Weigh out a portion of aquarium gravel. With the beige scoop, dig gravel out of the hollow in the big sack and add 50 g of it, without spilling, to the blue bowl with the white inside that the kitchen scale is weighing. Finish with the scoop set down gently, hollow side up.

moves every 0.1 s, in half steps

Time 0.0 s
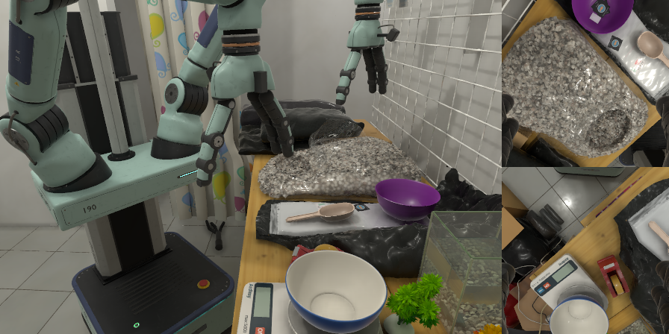C523 R491553381500600500575500566153t500408677i515590678m485590678e407475408 L568542467500600500425500434152t500592677i515409678m485409678e495467518

hold
R500496500 L500496500
R500486500e500486500 L500486500e500486500
R500472500e500470500 L500472500e500470500
R500458500e500458500 L498458499e500458500
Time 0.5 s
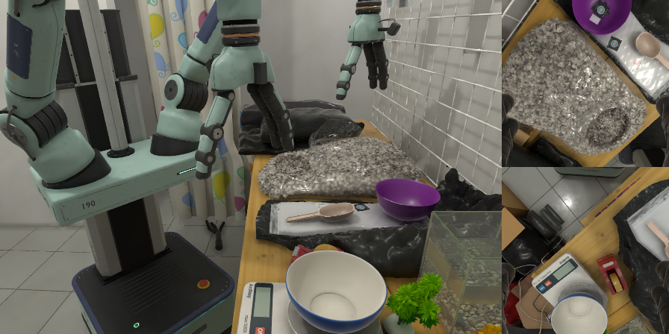C523 R491550381500600500575500566153t500408677i515590678m485590678e407472408 L568539467500600500425500434152t500592677i515409678m485409678e495464517

R498450499e500456500 L498450499e500456500
R500448500e499456502 L500446500e500456500
R500450500e499458502 L500450500e500458500
R500458500e500458500 L500458500e500458500
R500458500e500458500 L500460500e501458498
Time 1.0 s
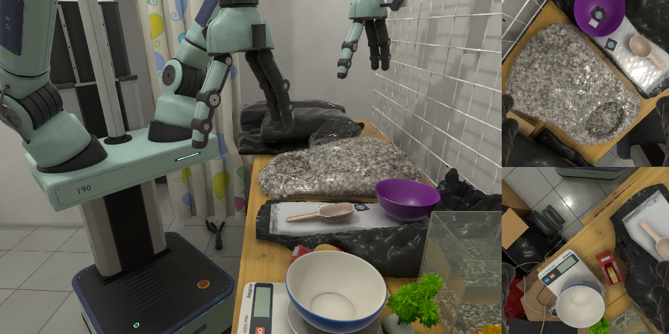C523 R491537381500600500575500566153t500408677i515590678m485590678e407461409 L568526467500600500425500434152t500592677i515409678m485409678e494453517

R500458500e500458500 L500458500e501458498
R500458500e500458500 L500458500e500458500
R500458500e500458500 L500458500e500458500
R500460500e500458500 L500460500e500458500
R500458500e500458500 L500458500e500458500
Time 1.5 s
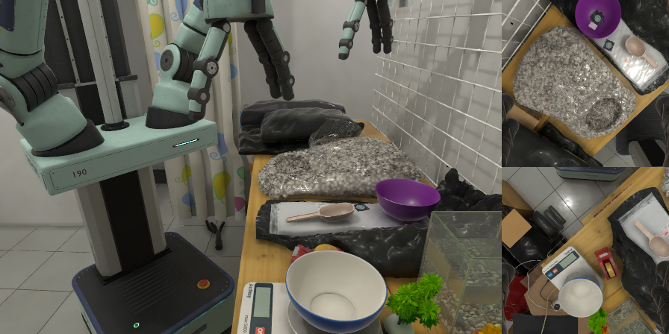C523 R491525381500600500575500566153t500408677i515590678m485590678e407450409 L568514467500600500425500434152t500592677i515409678m485409678e494441517

R498458499e500458500 L500458500e500458500
R500464500e498458499 L500464500e500458500
R500478500e501466498 L500478500e502466501
hold
hold
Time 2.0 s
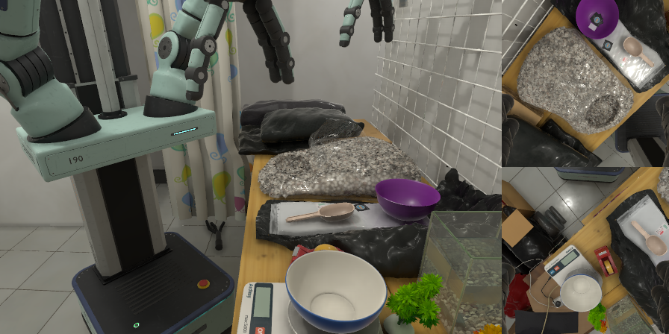C523 R491519381500600500575500566153t500408677i515590678m485590678e407441408 L568508467500600500425500434152t500592677i515409678m485409678e495432517

hold
hold
hold
R497502497500506500500t500502500i500498500m500498500 L497504497500506500500t500497500i500503500m500503500
R495506490502514501500t500506500i500494500m500494500 L492514493500512500500t500494500i500506500m500506500
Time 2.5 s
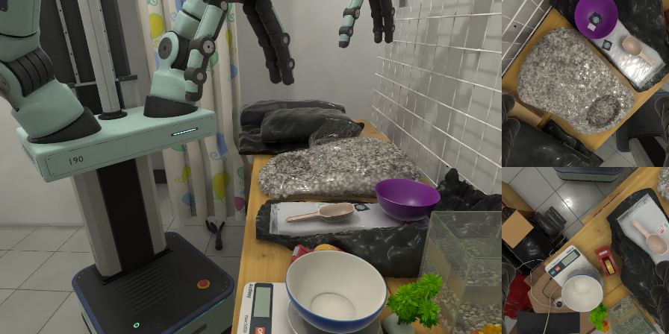C523 R491519381500600500576500565153t500409677i515590678m485590678e407441408 L568508467500600500424500435152t500591677i515410678m485410678e495433517

R491510483504526501500t500509500i500491500m500491500 L486526485500520500500t500491500i500509500m500509500
R489514476504536499500t500510500i500491500m500491500 L481536480502528499500t500491500i500509500m500509500
R484518470504546499500t500509500i500491500m500491500 L477544474502536499500t500490500i500510500m500510500
R481522467506552500500t500508500i500490500m500490500 L473550473502540499500t500492500i500510500m500510500
R481524465506554500500t500506499i500490499m500490499 L473554471501542498500t500493500i500510500m500510500
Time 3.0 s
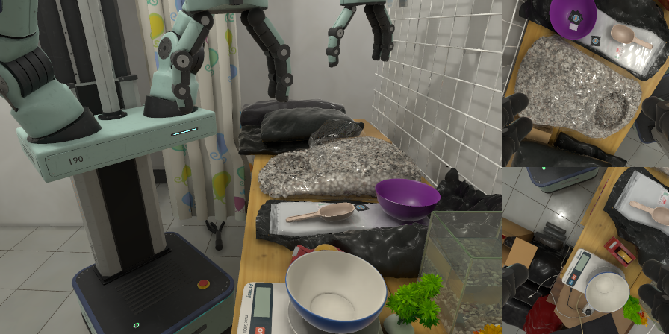C523 R487524373501600505596498529125t500425677i515573679m485573679e406442405 L562520461501600502408502462125t500575677i515428678m485428678e495433516

R480524463506554500500t500506499i500490499m500490499 L473554471500544500500t500494500i500510500m500510500
R480522463506554500500t500506500i500490500m500490500 L471554470502544501500t500494500i500511500m500511500
R480522463506554500500t500507500i500490500m500490500 L471554470502544499500t500493500i500511500m500511500
R481522465506554500500t500508500i500489500m500489500 L471554470501544498500t500493500i500511500m500511500
R481522465506556500500t500509500i500489500m500489500 L473552471501542498500t500492500i500511500m500511500
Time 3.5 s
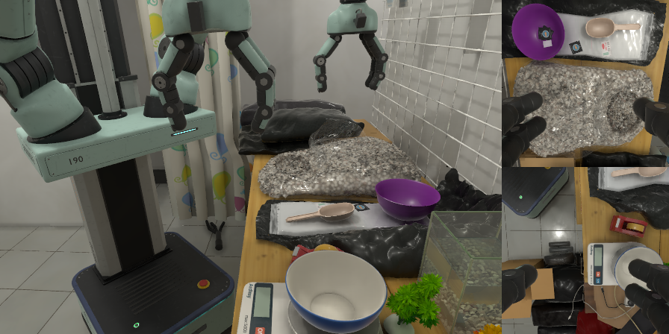C523 R482529365504600509599498484101t500434677i515558678m485558678e404443401 L555533454502600503400502499101t500566677i515443678m485443678e496434513

R483522468506554500500t500509500i500489500m500489500 L473552471500542500500t500492500i500511500m500511500
R485526468507554498500t500508500i500495500m500495500 L473554471502544501500t500491500i500511500m500511500
R491530474509552492500t500508500i500495500m500495500 L473556471502544499500t500491500i500511500m500511500
R497532482508552488500t500509500i500496500m500496500 L471554470501542498500t500491500i500505500m500505500
R502534488508550481500t500499500i500499500m500499500 L471552472501542498500t500491500i500505500m500505500
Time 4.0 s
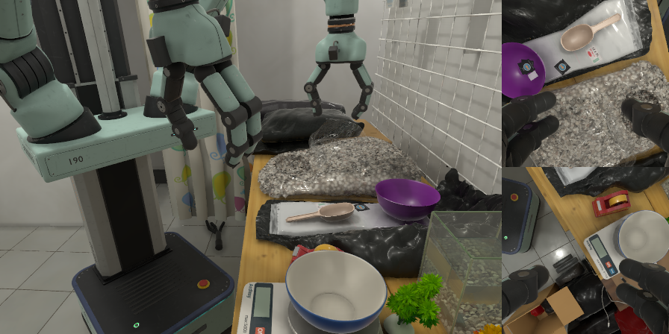C523 R480538357516598512575496434076t500449677i515547678m485547678e400443398 L547549445505600503409503542070t500551677i515458678m485458678e500437508

R508536494508550480500t500507499i500493499m500493499 L473554473500544500500t500490500i500504500m500504500
R510538495509550478500t500502500i500499500m500499500 L473554471500544500500t500490500
R512540495507550477500t500505500 L473554471502542499500t500493499i500507499m500507499
R511538497508550475500 L471554470502542499500t500499500i500501500m500501500
R511538499508550475500 L471554470501544498500t500498500i500501500m500501500
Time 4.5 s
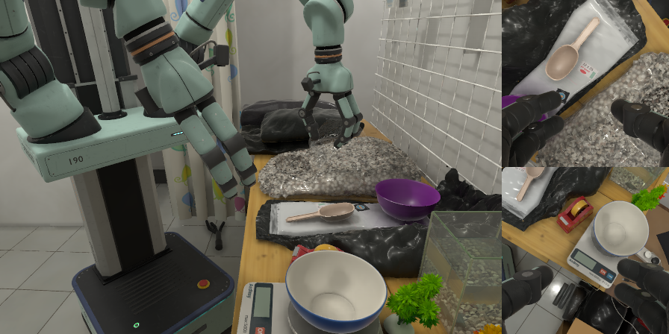C523 R483547356538592508540491409071t500452677i515545678m485545678e394441396 L540563438506600503430502572054t500540677i515464678m485464678e503443501

R511540497507550477500 L473554471501544498500t500499500i500498500m500498500
R513540498507550477500 L473554471500542500500
R513538500508550475500 L471554470502542501500e519530472
R513538500507548477500 L471554470502544499500
R511536499505544478500 L473554471501544498500
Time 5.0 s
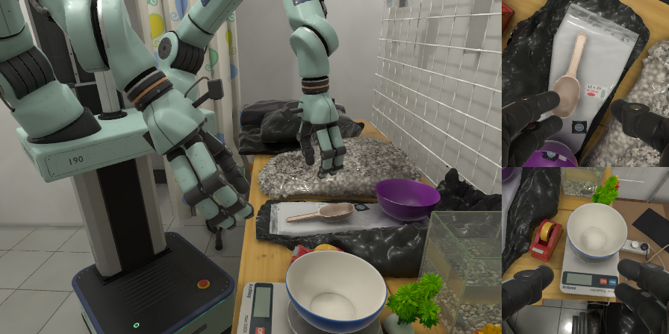C523 R487557355556582492493495400070t500453677i515545678m485545678e390441393 L533578430508600502465501593055t500539677i515462678m485462678e508450492

R508532500503538482500 L473552473500542500500
R506522500504526487500 L474548475500538500500
R506512502503516490500 L479540479501532498500
L486530485501524498500
L490518491500516500500
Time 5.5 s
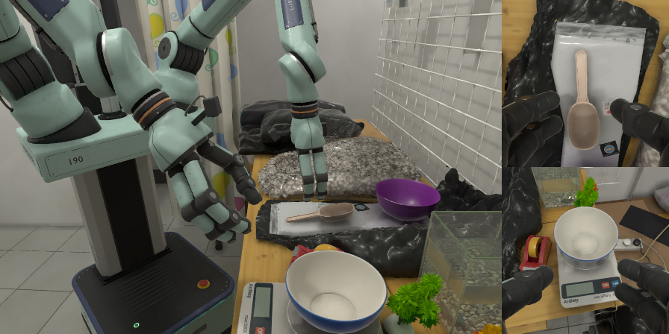C523 R489563354562577481471500404070t500453677i515545678m485545678e387445386 L527590424509600500498500600055t500539677i515462678m485462678e510457485

R500500500500500500500 L495508496
hold
hold
hold
L500504500t500498500i500502500m500502500
L501512498t500494500i500505500m500505500
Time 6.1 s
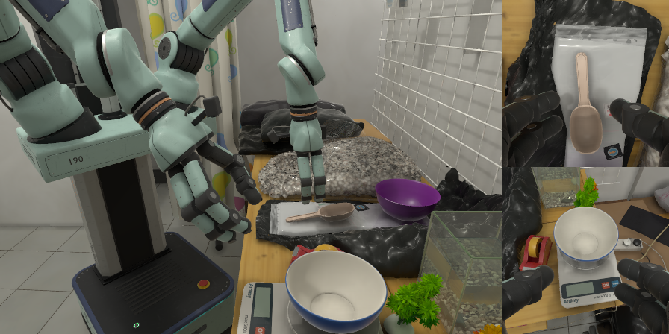C523 R489563354561577482471500404070t500453677i515545678m485545678e387446386 L527591423508600500499500600053t500538677i515463678m485463678e510458484

L501520496t500491500i500508500m500508500
L501526496t500495500i500505500m500505500
L499534498t500495500i500505500m500505500
L499538496t500499500i500501500m500501500
L499534496t500492498i500505499m500505499
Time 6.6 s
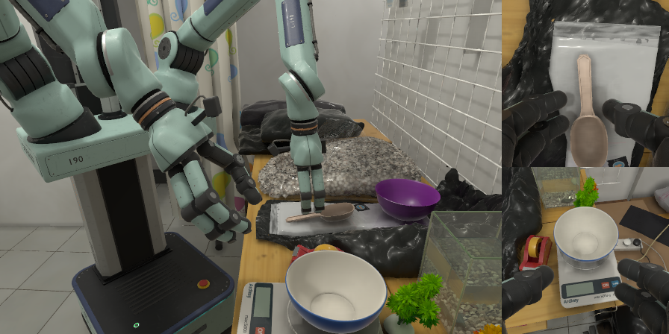C523 R489563354561577481471500404070t500453677i515545678m485545678e387446386 L527600422508600500499500600037t500530677i515470678m485470678e512463480

L501530498t500498500i500501500m500501500
L500524500t500498500i500502500m500502500
L500520500t500492498i500507499m500507499
L500512500t500499500i500501500m500501500
L500508500t500503501
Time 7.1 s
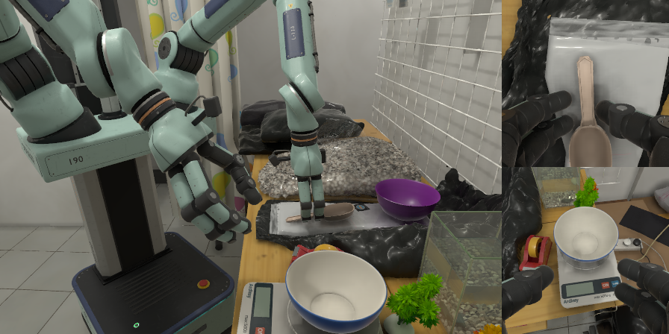C523 R489563354561577482471500404070t500453677i515545678m485545678e387446386 L527605422508600500499500600026t500524676i515475677m485475677e512466477

hold
hold
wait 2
L500504500
L500508500
L500510500
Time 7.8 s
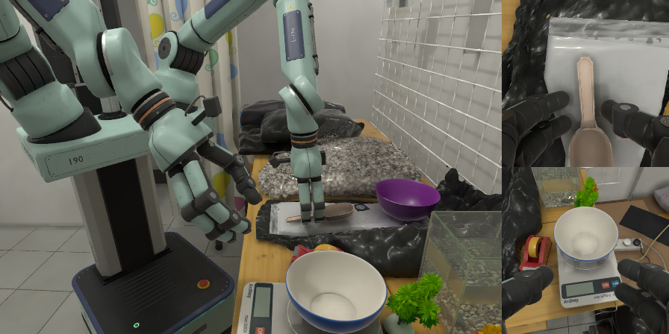C523 R489563354561577482471500404070t500453677i515545678m485545678e387446386 L527606422508600500499500600032t500528677i515473678m485473678e513467477

L500508500
L500508500
L500508500
L500508500
L499510502
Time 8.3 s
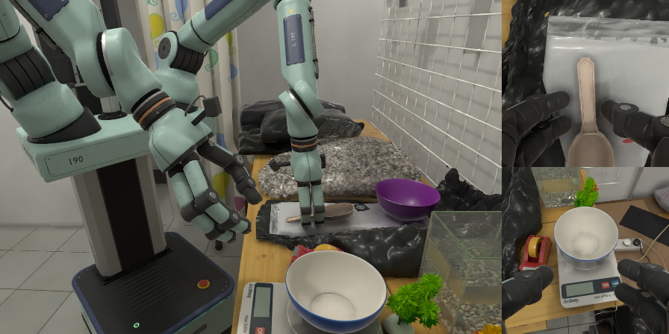C523 R489563354561577481471500404070t500453677i515545678m485545678e387445386 L527608422508600500499500600032t500528677i515474677m485473678e513469476

L500500500
Li500499501
hold
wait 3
Lt500499500i500499501
L499502502t500495500i500503501m500503501
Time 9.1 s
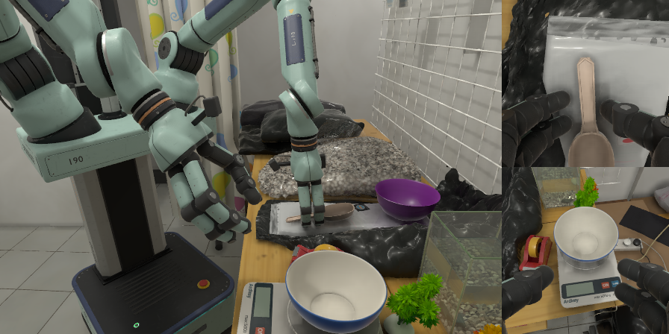C523 R489563354561577482471500404070t500453677i515545678m485545678e387446386 L527608422508600500499500600031t500527677i515474678m485473678e513468476

Lt500495500i500504501m500504501
L499502502t500495500i500505500m500505500
Lt500495500i500506500m500506500
Lt500495500i500506500m500506500
Lt500495500i500506500m500506500
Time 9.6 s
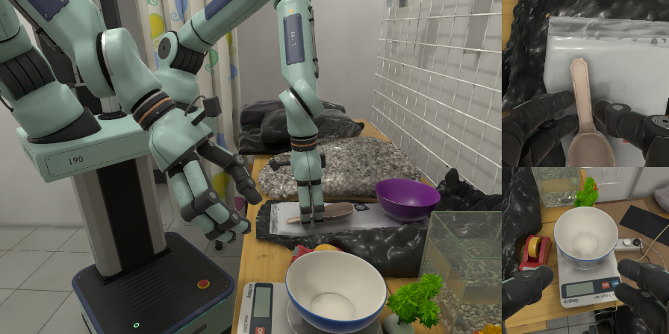C523 R489563354561577482471500404070t500453677i515545678m485545678e387446386 L527608422508600500499501600016t500519677i515479678m485481679e513468476

Lt500495500i500506500m500506500
Lt500498499i500502499m500502499
Lt500487494i500510496m500510496
Lt500476488i500518493m500518492
Lt500470484i500523490m500523489
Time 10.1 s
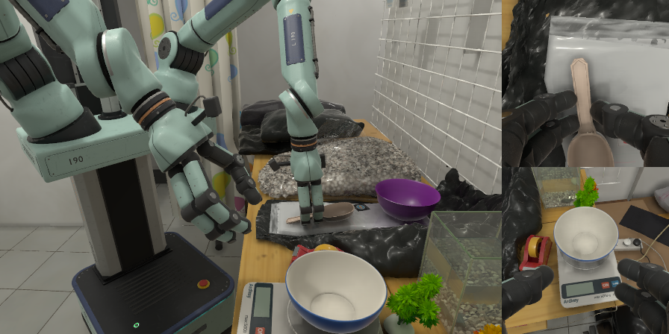C523 R489563354561577482471500404070t500453677i515545678m485545678e387446386 L527608422508600500499500600011t500516676i515482678m485484678e513468476

Lt500472485
Lm500524489
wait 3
L500492500
L500482500
L500464500
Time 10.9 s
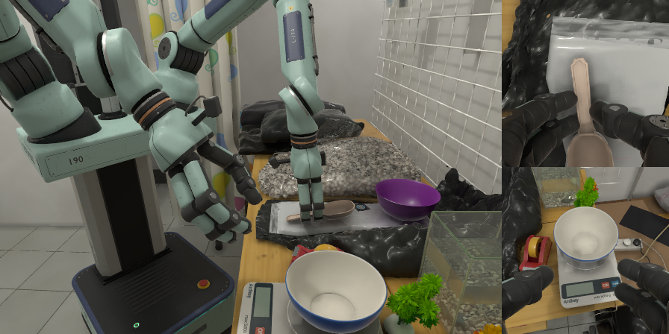C523 R489563354561577482471500404070t500453677i515545678m485545678e387446386 L527605422508600500499500600011t500516676i515482677m485484678e513467476

L499452502500498500500
L499444504499492504500
L498442508495484509500
L498444512494474513500
L497450518494466519500
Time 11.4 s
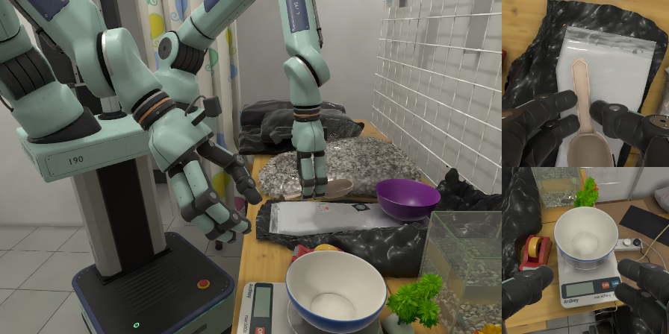C523 R489563354561577482471500404070t500453677i515545678m485545678e387446386 L526591424502600497484503599011t500516676i515482677m485484678e512459486

L494454521491460522500
L495456524490456524500
L494458525490454526500
L494460525488454526500
L497464530484456524500
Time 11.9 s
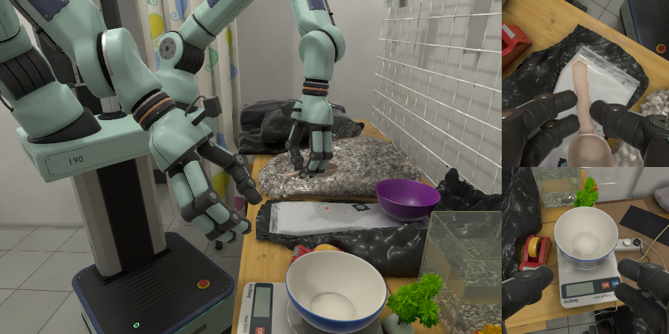C523 R489563354561577482471500404070t500453677i515545678m485545678e387446386 L524579430484597484446505584011t500516676i515482677m485484678e514453503

L497468537482458524500
L499474546476460524500
L499480550471464520500e499488600
L502486549470470516500e493490590
L501490544473474515500e496500582
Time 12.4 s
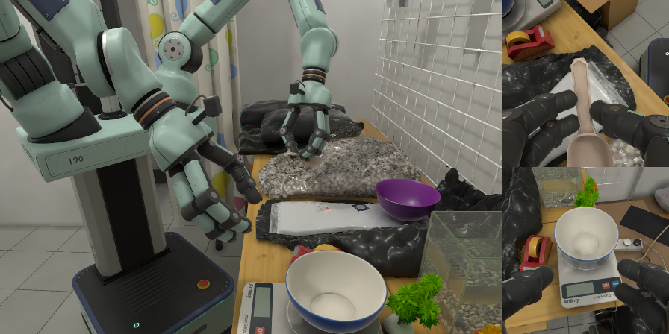C523 R489563354561577482471500404070t500453677i515545678m485545678e387445386 L523573441477587456420509560011t500516676i515482677m485484678e514449526

L502492540475476513500e500510582
L503492539476478511500e500514582
L501492538476480509500e499518579
L500494535478480510500e499524579
L500494535478480512500e497528579
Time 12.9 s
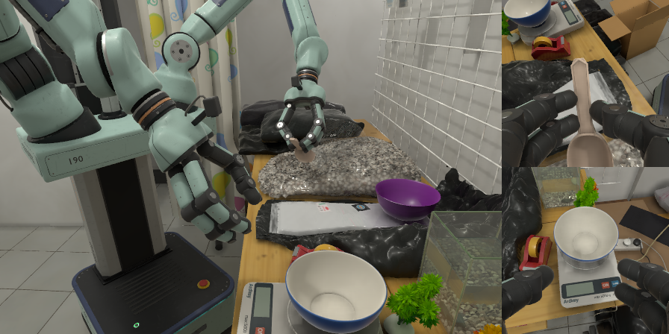C523 R489563354561577482471500404070t500453677i515545678m485545678e387445386 L524571450479575437410511543011t500516676i515482677m485484678e513452547

L500494535478480512500e494532580
L500494535476480511500e493536586
L500494535476480511500e491542585
L500496540474478511500e488548588
L500498542471478512500e485556591
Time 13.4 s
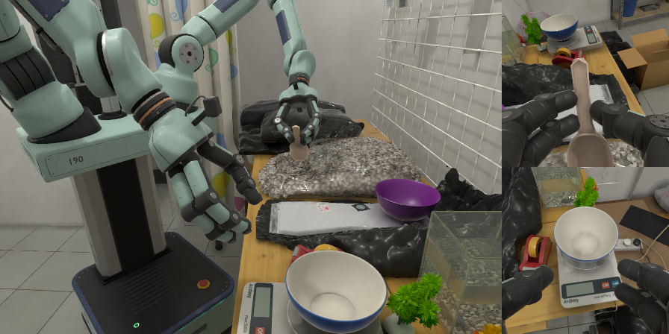C523 R489563354561577482471500404070t500453677i515545678m485545678e387445386 L524568460488556418402508520011t500516676i515482677m485484678e510461569

L499508544471480512500e484572593
L500518542472484510500e484590593
L502526536475488507500e488594580
L500530527478494504500e495584557
L499528516485498502500
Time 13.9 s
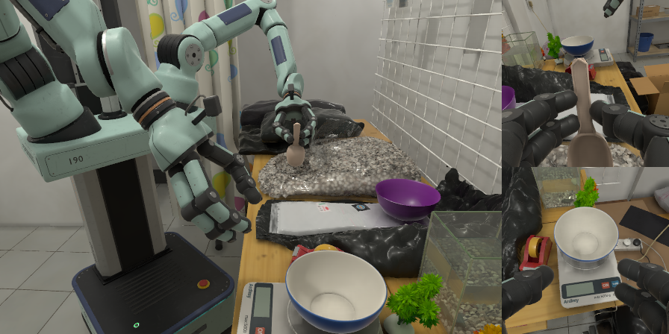C523 R489563354561577481471500404070t500453677i515545678m485545678e387445386 L524573469494537407400504508011t500516676i515482677m485484678e507482590

L499522510491500501500
L500512506496500501500
hold
hold
L500502500
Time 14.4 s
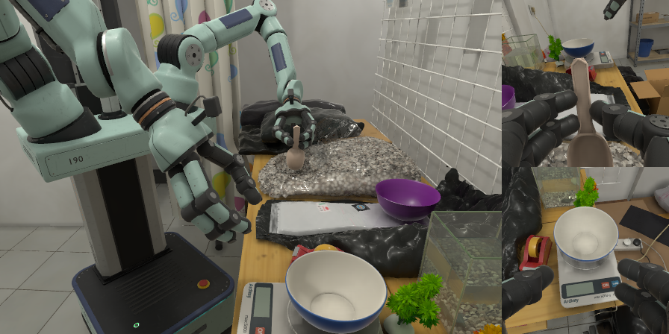C523 R489563354561577482471500404070t500453677i515545678m485545678e387445386 L525576470494532406400504507011t500516676i515482677m485484678e507488593

L499508502
L499514504
L498518506498502499500
L498522512
L499526516
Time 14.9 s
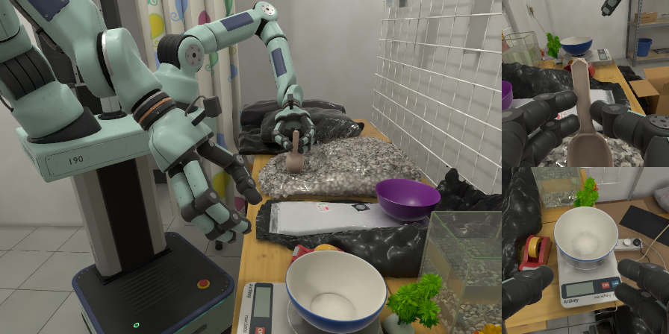C523 R489563354561577482471500404070t500453677i515545678m485545678e387445386 L524580472494532405400505508011t500516676i515482677m485484678e508492593

L500522521
L501520523502500499500
L502520528506500500500
L503520530508500500500
L504518528515500498500
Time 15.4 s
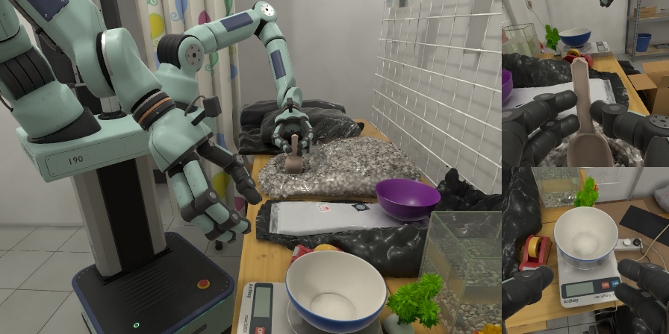C523 R489563354561577482471500404070t500453677i515545678m485545678e387445386 L524585478494535407400505509011t500516675i515482677m485484678e507492594

L503518526521500498500
L502520520528500498500
L502520515532500497500
L501518511536500498500
L502518507540498500500
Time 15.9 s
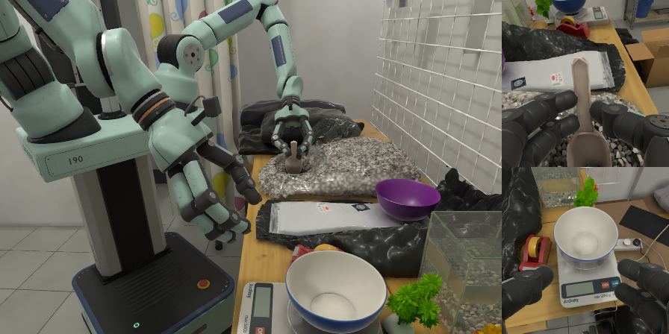C523 R489563354562577481471500404070t500453677i515545678m485545678e387446386 L524588481494555417401504510010t500516675i515483677m485483678e508477586

L502518501540498498500
L501514498540500498500
L501510498539500497500
L501508496534500498500
L499506496530498499500
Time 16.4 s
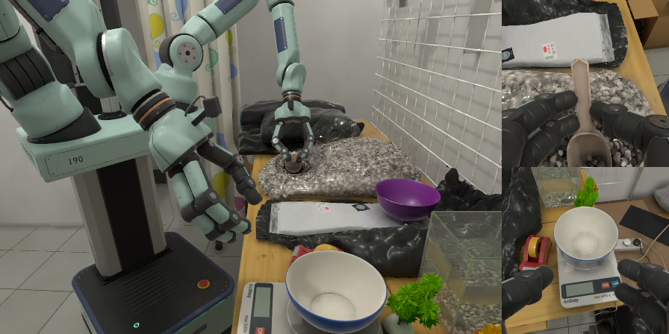C523 R489563354561577481471500404070t500453677i515545678m485545678e387446386 L524592480495578438401503511010t500516676i515483677m485483678e512461566

L501504496526498497500e503456423
L501504496523500499500
L499502496521500498500
L500500494520500498500
L497500495517500499500e496470430
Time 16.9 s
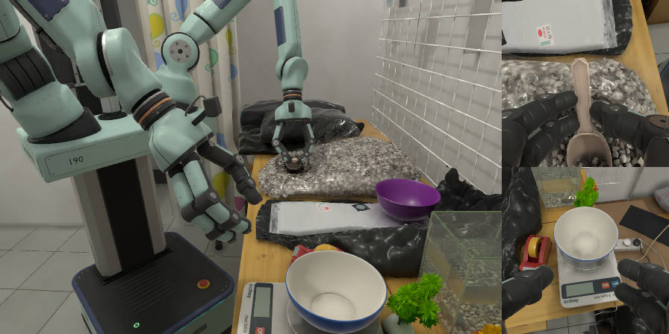C523 R489563354561577481471500404070t500453677i515545678m485545678e387446386 L525593479497589455401502511010t500516676i515483677m485483678e512451547

L497500495516500501500
L498502493516500501500
L498500493515500498500
L500500494515500498500
L499500496515500498500
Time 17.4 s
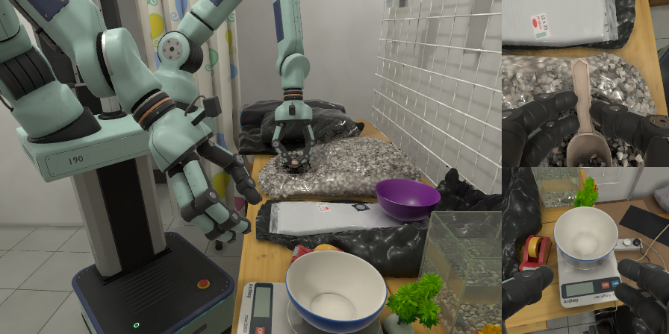C523 R489563354561577481471500404070t500453677i515545678m485545678e387445386 L525593478498594467401501511010t500516676i515483677m485483678e510445529

L498500493515502498500e484484435
L498498493515500498500
L500500494515500500500
L500500494515500500500
L498500493515500498500
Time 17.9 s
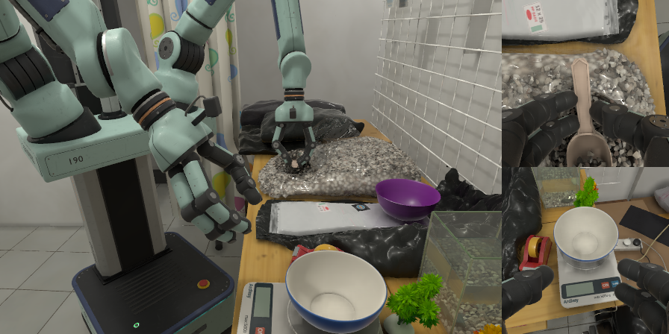C523 R489563354561577481471500404070t500453677i515545678m485545678e387445386 L524593477498598479401500511010t500516676i515482677m485483678e505442513

L499498491517500499500
L499496491519500500500
L501496490520500498500e463496422
L499498489520500498500
L499498489523500499500
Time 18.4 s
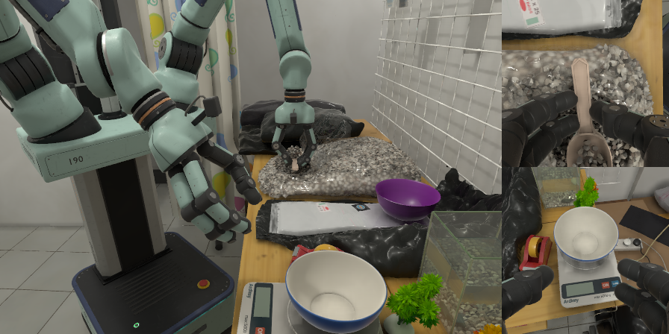C523 R489563354561577481471500404070t500453677i515545678m485545678e387446386 L524593475499600495401500511010t500516676i515482677m485483678e497440493

L500496487524500497500
L499496489520500498500
L497498495513500500500
hold
hold
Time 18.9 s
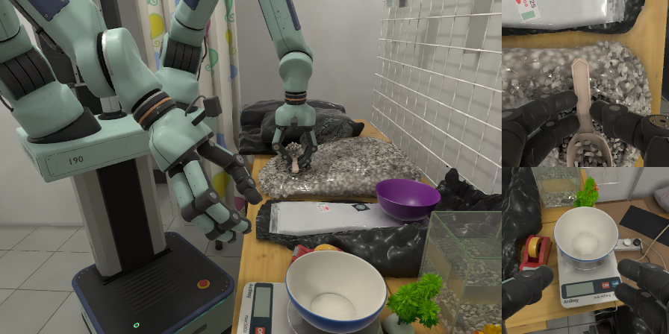C523 R489563354561577482471500404070t500453677i515545678m485545678e387445386 L524592473500600507401499511010t500516676i515482677m485483678e488442477

hold
hold
hold
hold
hold
